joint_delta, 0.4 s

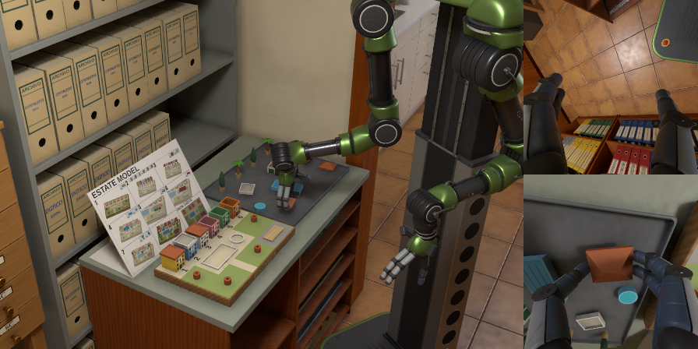R joints 32 -17 94 -38 -90 -69, 238 -402 825, 0 0 -100, 76 65 0, 55, tips 0 -36 145, 12 36 147, -12 36 147. L joints -3 -41 125 0 -99 3, 235 216 923, 43 0 -90, -90 1 -43, 126, tips 0 75 145, 12 -74 147, -12 -74 147. Torso joints 792. Base. Camera 1261 1211 2095, -42 -74 -52, -87 49 0

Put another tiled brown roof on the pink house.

R389561573480476313485t500512498i500490499m500490499 L499501500500499501500 B500500500
